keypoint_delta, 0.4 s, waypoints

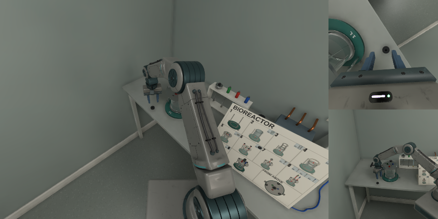R -72 631 648, 1 100 0, -98 1 -17, 45. Base. Camera 734, 0 74 67, 100 0 0

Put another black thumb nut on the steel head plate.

R490515521496501513502501492 B500500500
